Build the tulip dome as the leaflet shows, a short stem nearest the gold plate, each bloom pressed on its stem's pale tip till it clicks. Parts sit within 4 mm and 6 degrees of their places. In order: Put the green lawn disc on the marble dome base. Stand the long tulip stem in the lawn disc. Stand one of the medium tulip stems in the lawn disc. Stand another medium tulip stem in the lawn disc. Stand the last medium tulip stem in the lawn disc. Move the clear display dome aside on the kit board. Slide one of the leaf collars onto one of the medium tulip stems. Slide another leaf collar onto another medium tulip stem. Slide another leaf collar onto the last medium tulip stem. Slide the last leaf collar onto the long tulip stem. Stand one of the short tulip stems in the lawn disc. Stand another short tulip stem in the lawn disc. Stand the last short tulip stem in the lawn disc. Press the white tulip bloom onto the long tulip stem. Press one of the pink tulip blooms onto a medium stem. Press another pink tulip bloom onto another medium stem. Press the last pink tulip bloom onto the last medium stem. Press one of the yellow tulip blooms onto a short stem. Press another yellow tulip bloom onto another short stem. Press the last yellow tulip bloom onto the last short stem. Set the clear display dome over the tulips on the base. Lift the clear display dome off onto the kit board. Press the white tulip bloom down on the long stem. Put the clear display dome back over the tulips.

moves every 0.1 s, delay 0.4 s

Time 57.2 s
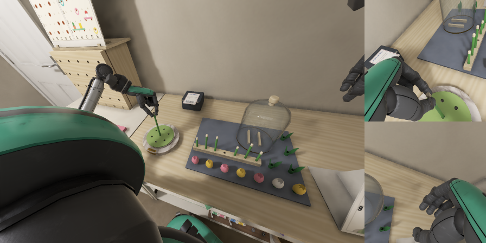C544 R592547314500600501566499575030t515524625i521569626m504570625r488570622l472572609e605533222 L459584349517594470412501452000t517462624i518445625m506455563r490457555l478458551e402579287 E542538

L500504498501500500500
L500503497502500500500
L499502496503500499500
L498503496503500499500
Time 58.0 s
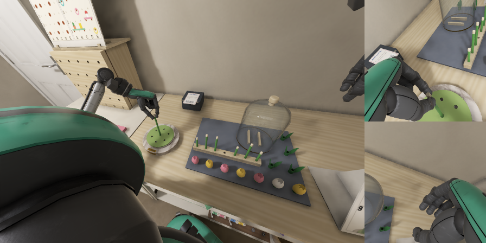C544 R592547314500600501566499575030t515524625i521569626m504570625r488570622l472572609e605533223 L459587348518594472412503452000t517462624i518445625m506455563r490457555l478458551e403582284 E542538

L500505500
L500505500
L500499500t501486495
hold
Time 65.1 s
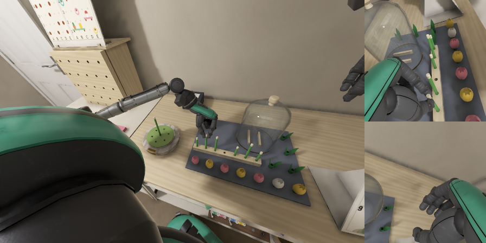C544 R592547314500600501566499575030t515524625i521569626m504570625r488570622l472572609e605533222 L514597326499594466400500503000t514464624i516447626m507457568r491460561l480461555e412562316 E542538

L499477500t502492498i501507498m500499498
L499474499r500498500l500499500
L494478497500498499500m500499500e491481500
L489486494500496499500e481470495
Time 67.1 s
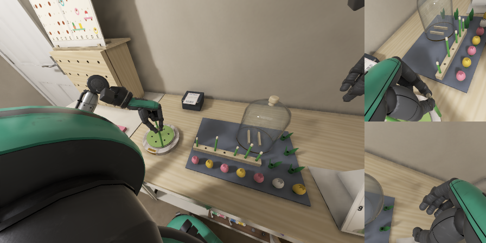C544 R592547314500600501566500575030t515524625i521569626m504570625r488570622l472572609e605533223 L464583327519594471416501446000t515463624i516446626m507455563r490457556l478459551e399582267 E542538

L489509523500492500500
L496504511501496500500
hold
hold
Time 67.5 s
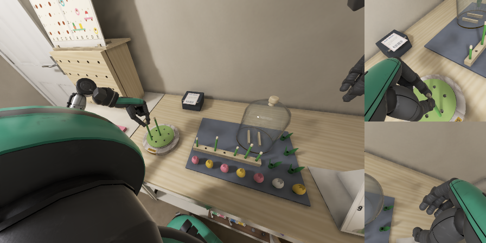C544 R592547314500600501566499575030t515524625i521569626m504570625r488570622l472572609e605533222 L450588342525594476430500429000t515463624i516446626m507455563r490457556l478459551e399582268 E542538

hold
hold
L500500501
L502501502
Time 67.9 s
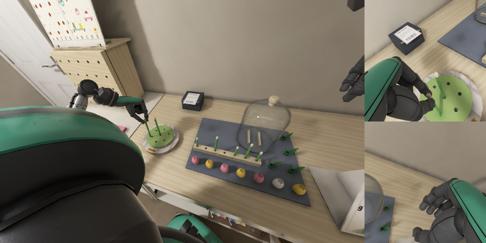C544 R592547314500600501566499575030t515524625i521569626m504570625r488570622l472572609e605533222 L448589346526594478434500425000t515463624i516446626m507455563r490457556l478459551e400582269 E542538

L503501503
L503502503
L502502503
L501503502
L500503501
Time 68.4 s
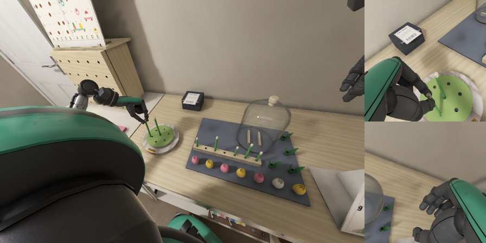C544 R592547314500600501566499575030t515524625i521569626m504570625r488570622l472572609e605533223 L449590347526594478434500425000t515463624i516446626m507455563r490457556l478459551e400582269 E542538

L500503500
L500503500
L500503500
L500503500
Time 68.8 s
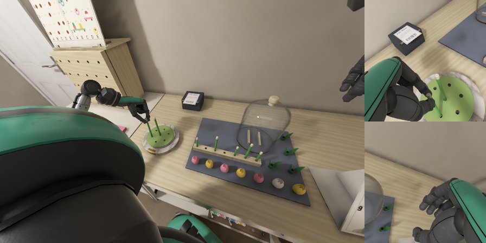C544 R592547314500600501566499575030t515524625i521569626m504570625r488570622l472572609e605533222 L450591348526594478434500425000t515463624i516446626m507455563r490457556l478459551e400582270 E542538

L499503499501500499500
L498503498
L498503497502500498500
L498503497503500498500
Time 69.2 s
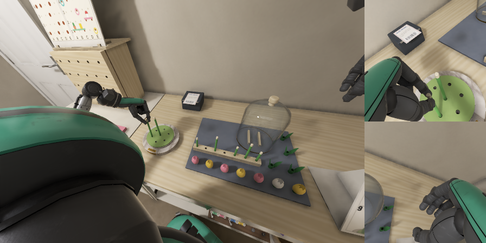C544 R592547314500600501566499575030t515524625i521569626m504570625r488570622l472572609e605533223 L450592348526594478434500425000t515463624i516446626m507455563r490457556l478459551e400583269 E542538

L498504497503500498500
L498505498
L499506499
L500506500
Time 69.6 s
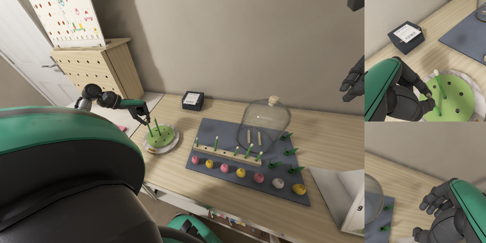C544 R592547314500600501566499575030t515524625i521569626m504570625r488570622l472572609e605533223 L449593347528594479434503425000t515463624i516446626m507455563r490457556l478459551e401584266 E542538

L500505500
L500504500
L500503500
hold
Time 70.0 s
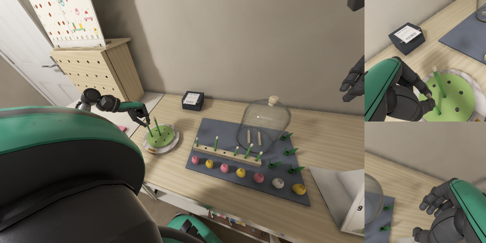C544 R592547314500600501566499575030t515524625i521569626m504570625r488570622l472572609e605533223 L449595347529594481434506425000t515463624i516446626m507455563r490457556l478459551e402585264 E542538

hold
hold
Lt501489497i502511496
L500500500t500498499i500503499
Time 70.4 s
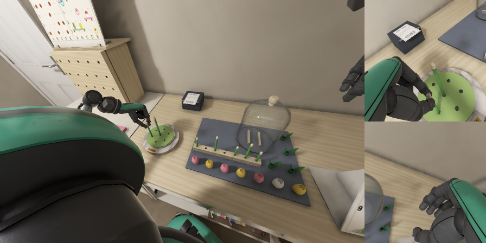C544 R592547314500600501566499575030t515524625i521569626m504570625r488570622l472572609e605533223 L449597347529594481434506425000t515463624i516446626m507455563r490457556l478459551e402586264 E542538

Lt500501500i500499500
Lt500501500i500499500
Lt500501500i500498500
Lt500502500i499498500
Lt500505499i499493499m500500502r500501502l500501501
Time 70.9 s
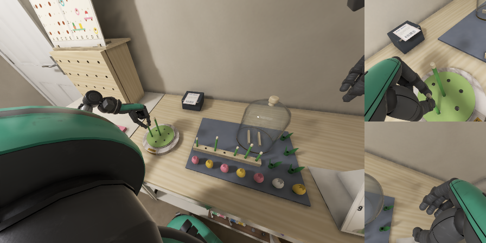C544 R592547314500600501566499575030t515524625i521569626m504570625r488570622l472572609e605533223 L449597347529594481434506425000t515465624i516445626m507455563r490457556l478459551e402586264 E542538

Lt500505500m500501505r500504503l501503503
Lt500502500i499496500m500501504r500501505l501502505
Lt500499500i500499500m500501507r500501504
L496498501m500500504r500499505
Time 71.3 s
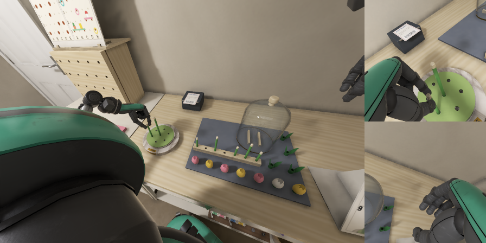C544 R592547314500600501566499575030t515524625i521569626m504570625r488570622l472572609e605533223 L449597347529594481434506425003t515467624i516442626m507455563r490457556l478459551e402586264 E542538

L488493504t500499500m499499504r500501505l500499503
L485485506500501500500t500501500i500499500m499500502
L487477506499504499500m500500502r500500502l500500503
L494471504499507499500m500500502r500500501
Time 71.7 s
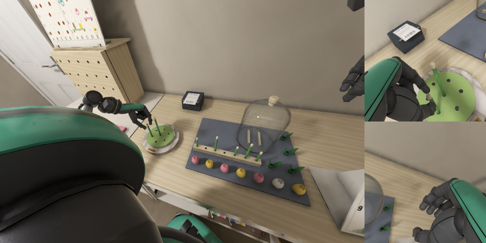C544 R592547314500600501566499575030t515524625i521569626m504570625r488570622l472572609e605533223 L448597347529594481434506425006t515468624i515438625m507457570r490459561l479461556e402585264 E542538

L502467501499510499500m500500502
L515468497498514500500
L530474493497517500500
L544482490497518500500
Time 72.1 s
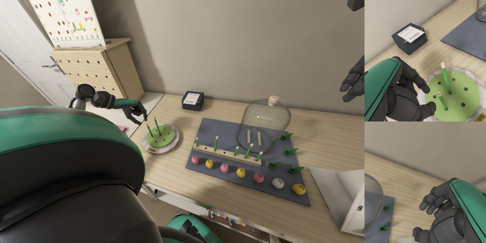C544 R592547314500600501566499575030t515524625i521569626m504570625r488570622l472572609e605533223 L443589349529593479430506429007t515469624i516437625m506456573r490459565l478461559e400583270 E542538

L553490487497519499500e499486528
L556495486497518499500e500485528
L557498485497518499500e502483530
L558499485498517499500
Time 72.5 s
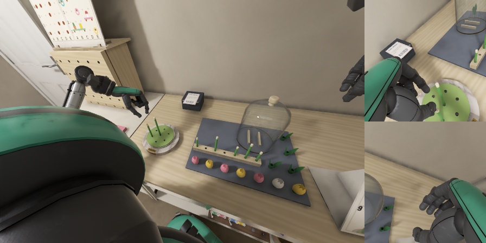C544 R592547314500600501566499575030t515524625i521569626m504570625r488570622l472572609e605533223 L453579346523593471417504445007t515469624i516437626m506457574r490460566l478461559e398577281 E542538

L558500486498517499500
L559502486498517500500
L559504485498517500500
L552506487498515500500e511445540
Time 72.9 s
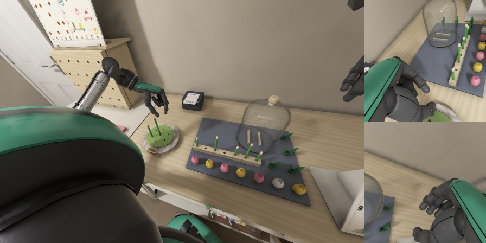C544 R592547314500600501566499575030t515524625i521569626m504570625r488570622l472572609e605533223 L476577340515591462405502468007t515469624i516437626m506456574r490460566l478461559e399570294 E542538

L540506490499511499500e512441532
L529506493499508499500e513430524
L525505495499507499500e521422520
L528507495500507499500
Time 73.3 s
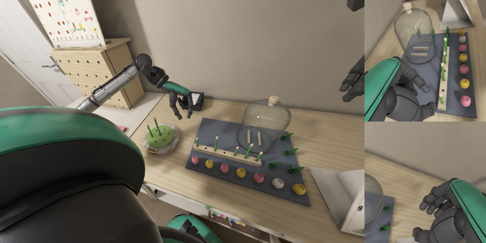C544 R592547314500600501566499575030t515524625i521569626m504570625r488570622l472572609e605533222 L498579334504590457400500491007t515469624i516437626m506456574r490460566l478461559e403553311 E542538

L538513492499510500500
L545517490499513500500
L541517489498512500500e553489524
L531512491499509499500e534504516
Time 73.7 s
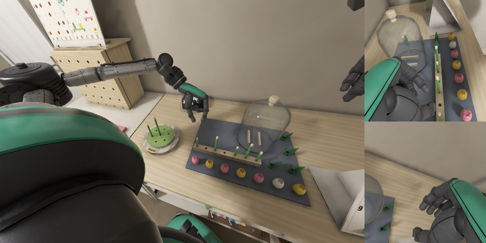C544 R592546314500600501566499575030t515524625i521569626m504570625r488570622l472572609e605533223 L508581332499589455400500503007t515469624i516437626m506456574r490460566l478461559e412523320 E542538

L516506495e516506508
Le505505503
L500500500500500499500
hold
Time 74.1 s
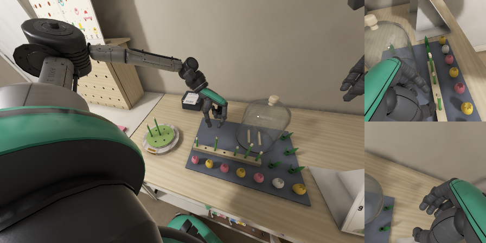C544 R592547314500600501566499575030t515524625i521569626m504570625r488570622l472572609e605533222 L522587328490588454402499519007t515469624i516437626m506456574r490460566l478461559e431515329 E542538

hold
L499505497
L497512494
L496518492
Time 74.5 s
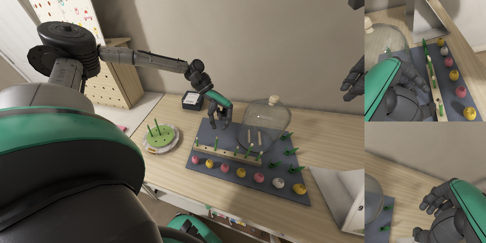C544 R592546314500600501566499575030t515524625i521569626m504570625r488570622l472572609e605533222 L524587328490588454402500520007t515469624i516437626m506456574r490460566l478461559e433516330 E542538

L496520491
L497518491
L498514493
L499507496
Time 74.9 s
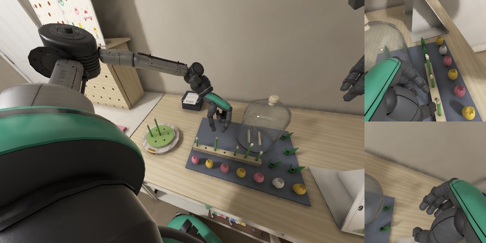C544 R592546314500600501566499575030t515524625i521569626m504570625r488570622l472572609e605533223 L523591326491588454402500520007t515469624i516437626m506456574r490460566l478461559e432517330 E542538

hold
hold
L500500500t500498500i500503500
Lt500496500i500505500
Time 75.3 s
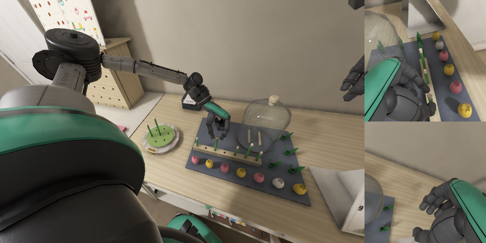C545 R592546314500600501566499575030t515524625i521569626m504570625r488570622l472572609e605533222 L522597323491588454402500520007t515469624i516437626m506456574r490460566l478461559e432519330 E542538

Lt500496500i500505500
Lt500496500i501506500
Lt500496500i501506500
Lt500496500i501506500
Lt500499500i500502499
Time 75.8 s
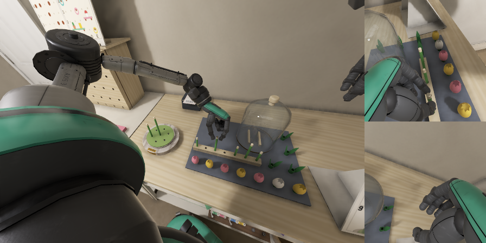C544 R592546314500600501566499575030t515524625i521569626m504570625r488570622l472572609e605533222 L522597323491588454402500520002t515466624i516441626m506456574r490460566l478461559e432519330 E542538

Lt500494498i501507497m500500499r500500499l501500499
Lt501488495i502512494m500500497r500500497l501500497
Lt502484494i503515494
Lm500500497r500500497
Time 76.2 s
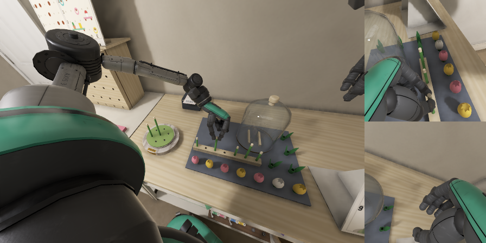C544 R592546314500600501566499575030t515524625i521569626m504570625r488570622l472572609e605533223 L522597323491588454402500520000t515465625i516445626m506456574r490460566l478461559e432519331 E542538

Lm500500497r500500497l501500498
Li501515494m500500497l501499498
Lm500500497r500500497l500500498
Lm500500497r500500497l500500498
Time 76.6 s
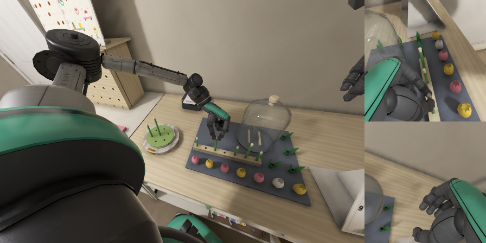C545 R592546314500600501566499575030t515524625i521569626m504570625r488570622l472572609e605533222 L522597323491588454402500520000t515463624i518446625m506456571r490460563l479461557e432519330 E542538

hold
L500494500m500500497r499499497l500499498
L500484500
L499476500m500500497
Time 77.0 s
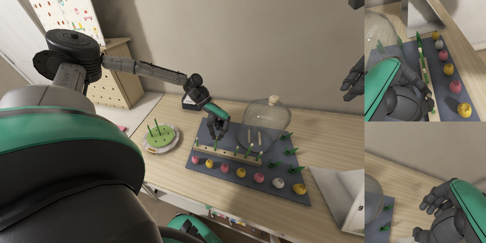C544 R592546314500600501566499575030t515524625i521569626m504570625r488570622l472572609e605533222 L522597323491588454402500520000t514463624i516446625m506456568r491460560l479460554e432519330 E542538

L498474501t503486495m500499498r500499499l500499499
L492478509500498500500e486502495
L483484523500496500500e480509494
L474490536500494500500m500500499r500498499
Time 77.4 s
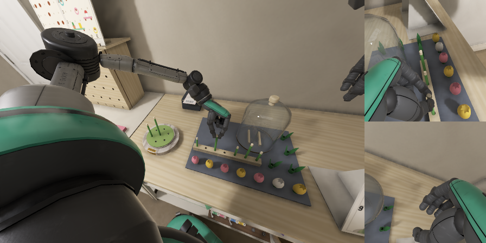C545 R592546314500600501566500575030t515524625i521569626m504570625r488570622l472572609e605533222 L522592323491588454402500520000t514463624i516446625m506456565r490459557l479459552e431518329 E542538

L468492544500493500500
L464493546500493500500
L461494544500492500500
L457497538500492501500
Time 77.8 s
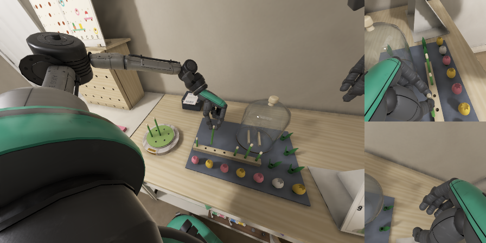C544 R592547314500600501566499575030t515524625i521569626m504570625r488570622l472572609e605533223 L517585331493588454401500515000t515463624i516446625m506455563r490458556l478459551e424520327 E542538

L451501531500492501500
L445505523500492500500
L442508517500492500500
L442509512500492501500
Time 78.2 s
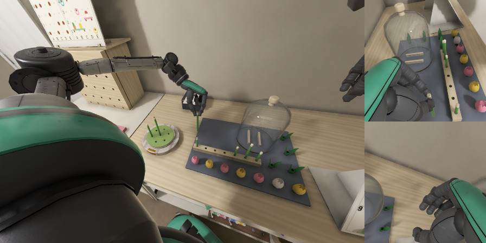C544 R592547314500600501566500575030t515524625i521569626m504570625r488570622l472572609e605533222 L502583348499588453400501504000t515463624i516446625m506455563r490457556l478459551e415526323 E542538

L443510508499493501500
L450510506499494501500
L461508504500495501500
L476504503
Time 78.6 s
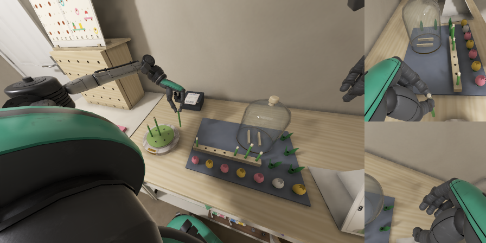C544 R592547314500600501566499575030t515524625i521569626m504570625r488570622l472572609e605533222 L480586356504588454400501493000t515463624i516446625m506455563r490457556l478459551e403542313 E542538

L489502501500499501500
hold
hold
Lt504485495
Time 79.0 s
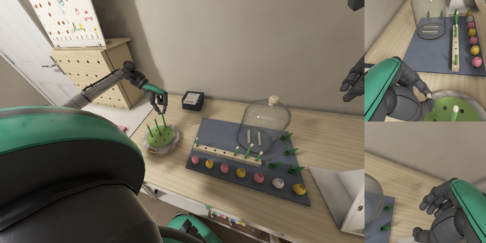C544 R592547314500600501566499575030t515524625i521569626m504570625r488570622l472572609e605533222 L464589358508588454401501485000t515463624i516446625m506455563r490457556l478459551e399553305 E542538

hold
L501501499
L502503499
L501505499
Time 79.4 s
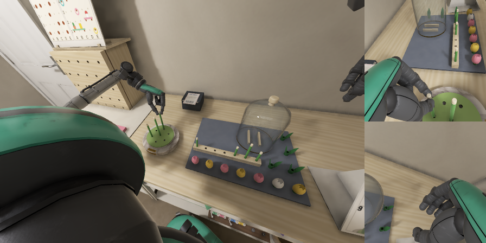C544 R592547314500600501566499575030t515524625i521569626m504570625r488570622l472572609e605533222 L463589358507588453401500485000t515463624i516446625m506455563r490457556l478459551e399553305 E542538

L500504500
L500504500
L500503500
L500504500
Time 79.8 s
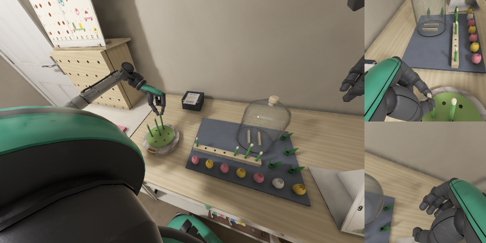C544 R592547314500600501566499575030t515524625i521569626m504570625r488570622l472572609e605533223 L464590357507588453401500485000t516463624i516446625m506455563r490457556l478459551e399553305 E542538

L500499500
hold
Lt500486495
hold
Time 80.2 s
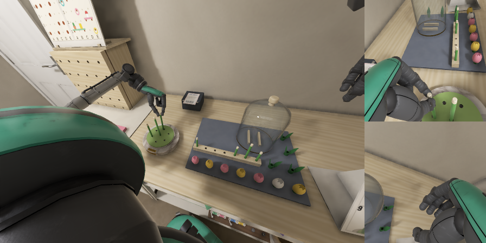C544 R592547314500600501566499575030t515524625i521569626m504570625r488570622l472572609e605533223 L464591358507588454401500485000t517463624i516446625m506455563r490457556l478459551e399554306 E542538

hold
hold
L500499500
L501498500
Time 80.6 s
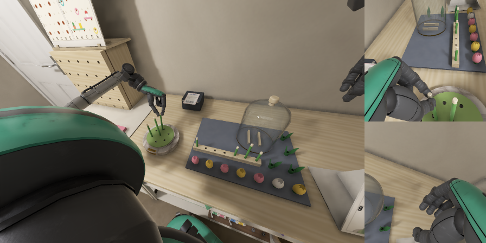C544 R592547314500600501566500575030t515524625i521569626m504570625r488570622l472572609e605533222 L464591358507588453401500485000t517463624i516446625m506455563r490457556l478459551e399554305 E542538

L503497501
L504498502
L504500502t499486495
L504502502
L502503501
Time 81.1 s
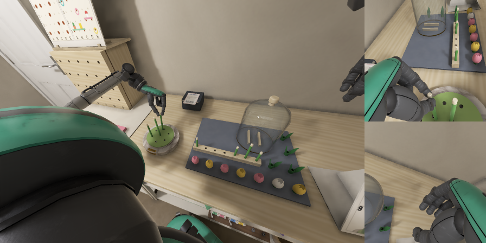C544 R592547314500600501566499575030t515524625i521569626m504570625r488570622l472572609e605533222 L464591358507588454401500485000t517463624i516446625m506455563r490457556l478459551e399553306 E542538

L501503501
L500503500
L500499500
hold
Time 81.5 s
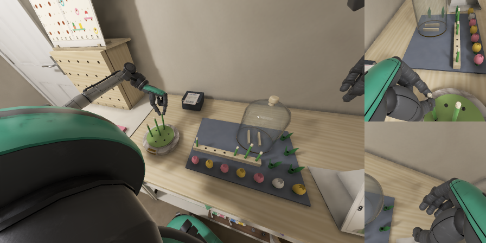C544 R592547314500600501566499575030t515524625i521569626m504570625r488570622l472572609e605533222 L466591358507588453401500485000t516463624i516446625m506455563r490457556l478459551e400552307 E542538

hold
hold
hold
hold
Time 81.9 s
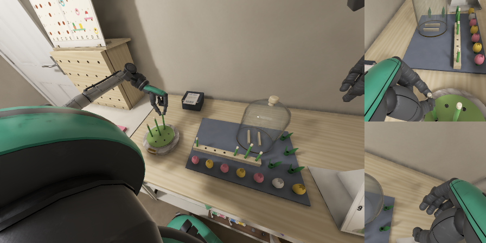C544 R592547314500600501566499575030t515524625i521569626m504570625r488570622l472572609e605533223 L466591359507588453401500485000t516463624i516446625m506455563r490457556l478459551e400552307 E542538

L500498500
L500496500
L500495500
hold
L500499499
hold
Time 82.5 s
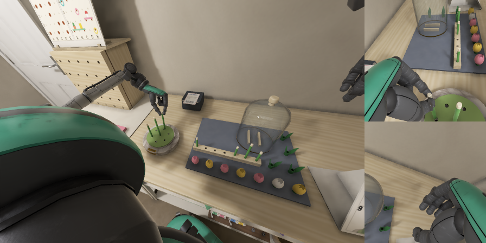C544 R592547314500600501566499575030t515524625i521569626m504570625r488570622l472572609e605533222 L466591359507588453401500485000t516463624i516446625m506455563r490457556l478459551e400552307 E542538

hold
L499501499
L497502498
L497503498
L498503499
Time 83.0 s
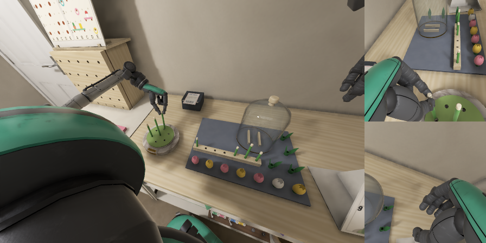C544 R592547314500600501566499575030t515524625i521569626m504570625r488570622l472572609e605533222 L466590358507588454401500485000t516463624i516446625m506455563r490457556l478459551e400552307 E542538

L499503499
L500503500
L500503500
L500503500
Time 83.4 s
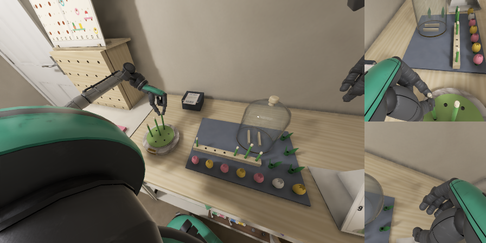C544 R592547314500600501566499575030t515524625i521569626m504570625r488570622l472572609e605533223 L465591358507588454401500485000t516463624i516446625m506455563r490457556l478459551e399553306 E542538

L500503500
L500503500
L499503500501500499500
L497503499501500497500
